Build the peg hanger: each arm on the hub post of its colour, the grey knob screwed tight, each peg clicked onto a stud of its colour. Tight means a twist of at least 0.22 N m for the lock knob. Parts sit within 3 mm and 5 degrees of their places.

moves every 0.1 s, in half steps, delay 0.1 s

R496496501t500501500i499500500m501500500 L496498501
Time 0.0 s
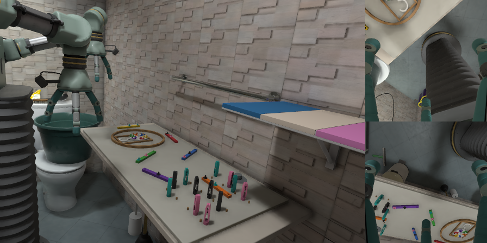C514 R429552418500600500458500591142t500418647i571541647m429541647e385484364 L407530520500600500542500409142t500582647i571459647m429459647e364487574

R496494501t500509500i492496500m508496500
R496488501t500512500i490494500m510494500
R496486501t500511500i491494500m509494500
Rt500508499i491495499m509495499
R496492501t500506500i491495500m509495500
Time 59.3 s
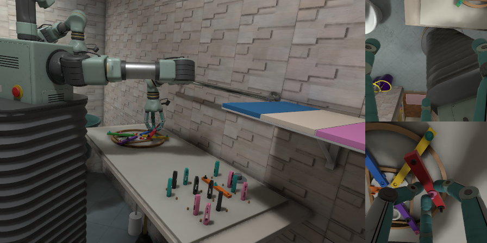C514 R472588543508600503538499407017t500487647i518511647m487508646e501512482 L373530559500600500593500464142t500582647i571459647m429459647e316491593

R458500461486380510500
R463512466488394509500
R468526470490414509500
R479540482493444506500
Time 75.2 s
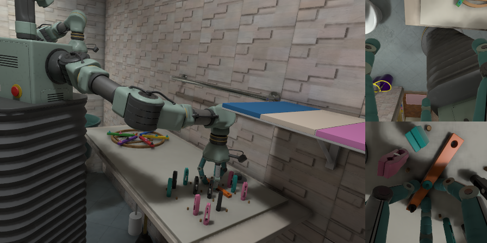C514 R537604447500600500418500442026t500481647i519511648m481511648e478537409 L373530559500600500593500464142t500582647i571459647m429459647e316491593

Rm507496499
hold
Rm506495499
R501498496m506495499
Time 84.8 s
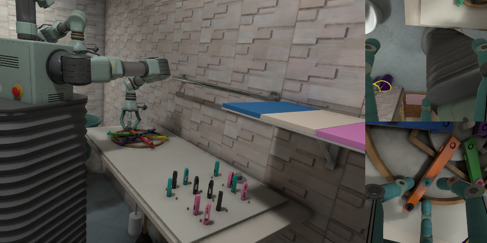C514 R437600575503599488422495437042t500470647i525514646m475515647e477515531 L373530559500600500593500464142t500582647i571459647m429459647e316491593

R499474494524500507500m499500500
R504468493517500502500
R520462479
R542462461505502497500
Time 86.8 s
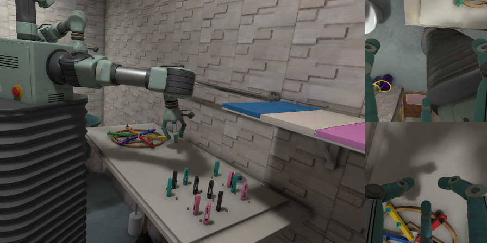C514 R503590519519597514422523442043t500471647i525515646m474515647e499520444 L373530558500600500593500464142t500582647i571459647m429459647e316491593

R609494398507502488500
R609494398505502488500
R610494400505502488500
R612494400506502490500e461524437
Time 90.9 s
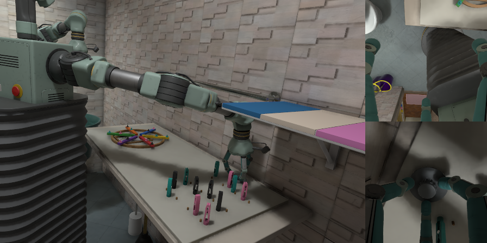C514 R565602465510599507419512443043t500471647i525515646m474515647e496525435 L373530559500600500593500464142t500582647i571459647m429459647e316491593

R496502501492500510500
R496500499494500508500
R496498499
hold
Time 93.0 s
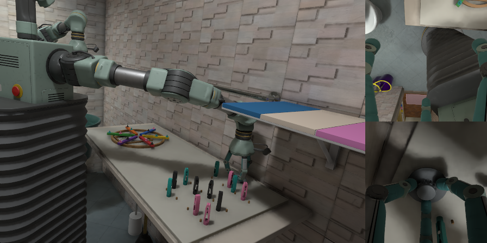C514 R564604465504600503418505442033t500476647i522513646m479512647e498522441 L373530559500600500593500464142t500582647i571459647m429459647e316491593

R496494499502500500500t500505500i496498500m505497500
R493492497505500495500t500500499i496498500m501499499
R493486497508502490500t500504498i496497498m506497497
R493480496514500480500t500510495i489493494m513492493e473514430 Le500500500
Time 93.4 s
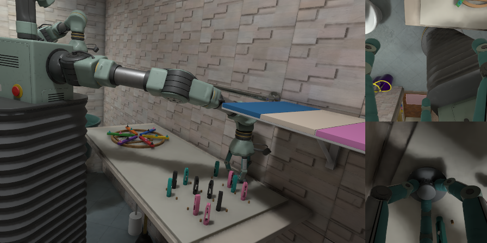C514 R564603465506600504419507442028t500478647i519511647m481511647e497523438 L373530559500600500593500464142t500582647i571459647m429459647e316491593

R493472496518500473500t500516493i483490490m519489489
R493468496521500468500t500516493i482490490m519489489
R493464497523500466500m518490490
R493466497523500468500
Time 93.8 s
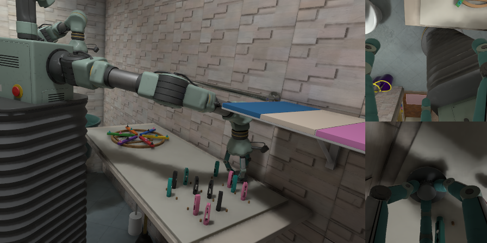C514 R564600465519597513420523444024t500480646i519511646m483510646e491526424 L373530558500600500593500464142t500582647i571459647m429459647e316491593

R493468497522500470500
R496466499519500475500
R494462499512500481500
R489444505503494487500
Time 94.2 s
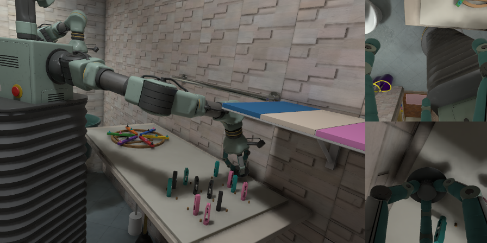C514 R564596465533592523425540447024t500480646i519511646m483510646e485529416 L373530558500600500593500464142t500582647i571459647m429459647e316491593

R478430513493484489500
R455430535479460491500e499476494
R429446556469438489500e501470498
R405468576458416489500e508468506
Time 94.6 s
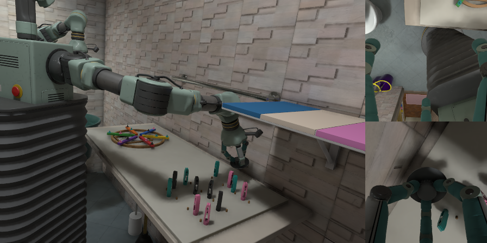C514 R562587467537590524432544441024t500480646i519511646m483510646e483527412 L373530558500600500593500464142t500582647i571459647m429459647e316491593

R391486585454404488500e514468515
R384498591452396489500e520470524
R380502594455392490500e527474535
R380504594457390492500e533480546
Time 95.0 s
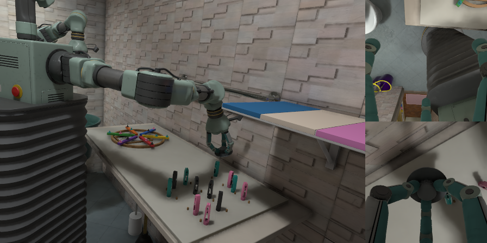C514 R546583480533592519472529408024t500480646i519511646m483510646e484522413 L373530559500600500593500464142t500582647i571459647m429459647e316491593

R380504594457388494500
R380504594460388495500
R380504594462388497500
R380504594465388498500i482489490
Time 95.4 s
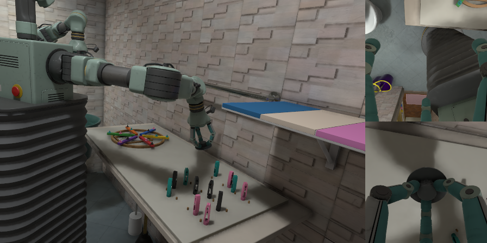C514 R527585495526595515532506405024t500480646i519511646m483510646e489519420 L373530559500600500593500464142t500582647i571459647m429459647e316491593

R378504595465388500500
R378504595467386502500
R380504594470386503500
R380504594472384504500
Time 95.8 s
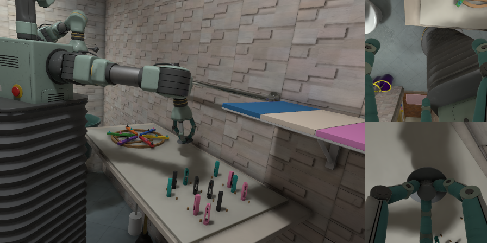C514 R508586510519598510581489442024t500480646i519511646m483510646e496519435 L373530559500600500593500464142t500582647i571459647m429459647e316491593

R380504592474384504500
R380502594477384506500e524514644
R380502594479384507500e515502651
R380502594480384509500
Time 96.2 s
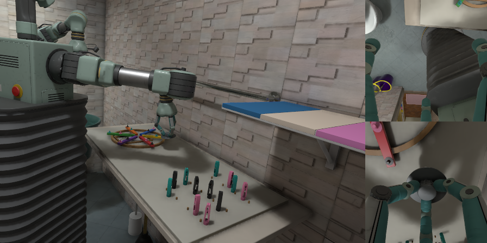C514 R490587525512599505599487504024t500480646i519511646m483510646e501522455 L373530559500600500593500464142t500582647i571459647m429459647e316491593

R380502594482382510500
R380504592484382512500
R384504591487386513500
R392504583489394513500
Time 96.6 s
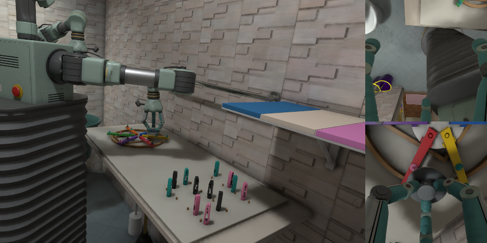C514 R468588542505600499572497570024t500480646i519511646m483510646e500522485 L373530559500600500593500464142t500582647i571459647m429459647e316491593

R406506574491408512500
R432516551494434510500
R458524531497460507500
R480522513
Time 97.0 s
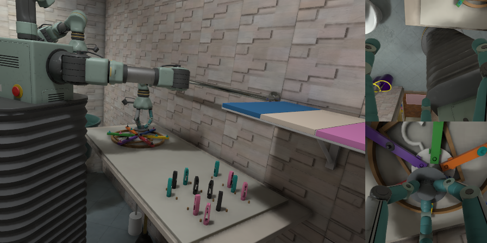C514 R454590553500600495531505595024t500480646i519511646m483510646e496522501 L373530559500600500593500464142t500582647i571459647m429459647e316491593

hold
hold
hold
R498498499
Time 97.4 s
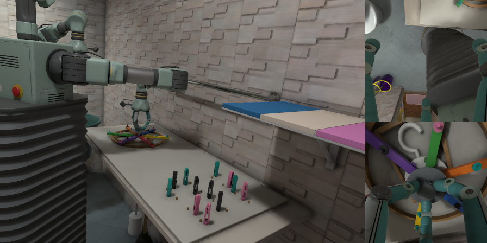C514 R453593554499600495526505596024t500480646i519511646m483510646e495523502 L373530558500600500593500464142t500582647i571459647m429459647e316491593

hold
Ri481489489m518491491
hold
R500498498
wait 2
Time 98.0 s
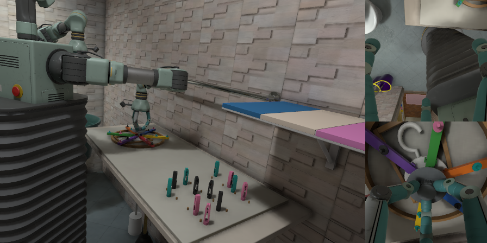C514 R453593554499600495526505596024t500481646i518511646m483510646e495523502 L373530559500600500593500464142t500582647i571459647m429459647e316491593

R501502498502500500500
R503504495504500501500
R501508496
R499508496
R498508499
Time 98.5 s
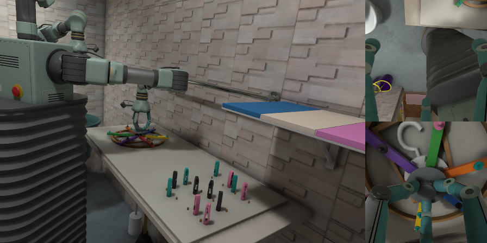C514 R454594554498600496526504596024t500481646i518511646m483510646e496524500 L373530559500600500593500464142t500582647i571459647m429459647e316491593

R498510499
R498514499
R498516499
R498512499
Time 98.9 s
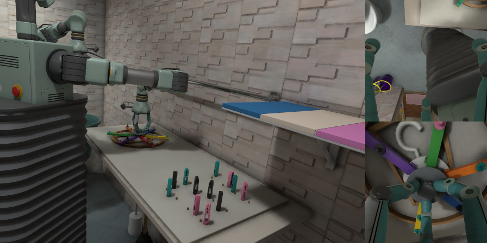C514 R454596554498600497526504596024t500481646i518511646m483510646e496526500 L373530559500600500593500464142t500582647i571459647m429459647e316491593

R498506499
hold
hold
R498508499503500497500
R496514499507506496500
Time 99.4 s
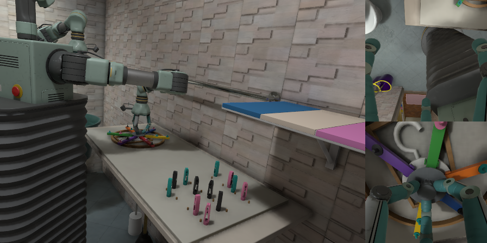C514 R454598554498600497526503596024t500481646i518511646m483510646e496526500 L373530558500600500593500464142t500582647i571459647m429459647e316491593

R496514499507544494500
R498514499503590497500
R498514499502628500500
R498514499500646500500i482490491m518489490
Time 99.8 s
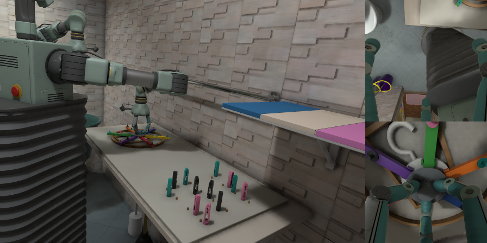C514 R454598554500600500543500590024t500481646i518511646m483510646e496527499 L373530558500600500593500464142t500582647i571459647m429459647e316491593

R498514500500650500500
R498514500500652500500
R500512500500652500500
R500512500500654500500
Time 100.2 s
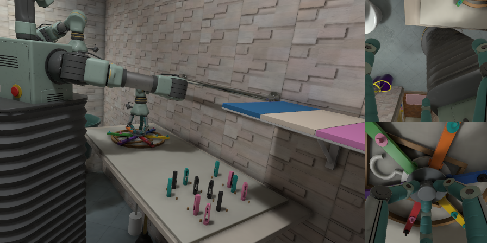C514 R453598554500600500595500533024t500481646i518511646m483510646e496532499 L373530558500600500593500464142t500582647i571459647m429459647e316491593

R500512500500654500500
R500512500502654500500e490550494
R500512500501654498500e490552494
R501512498500654500500
